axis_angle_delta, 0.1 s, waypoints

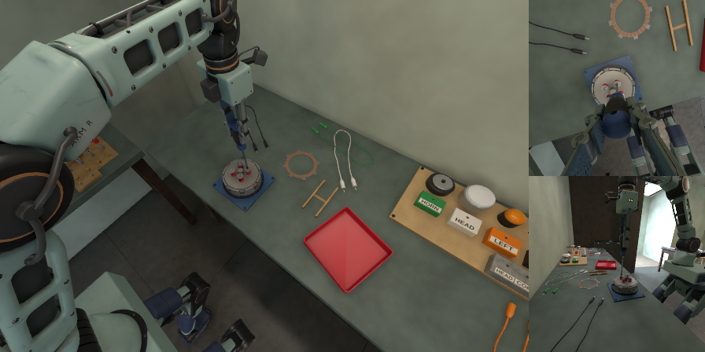R 554 99 250, -3 0 -100, -4 -100 0, 31. Base. Camera 316 -253 689, 35 41 -84, 66 -75 -9

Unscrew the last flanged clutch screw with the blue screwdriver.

position: -0.1 -0.2 -0.4; rotation: 0.00 0.00 1.00 53.1; gripper: 0.1
base: 0.0 0.0 0.0
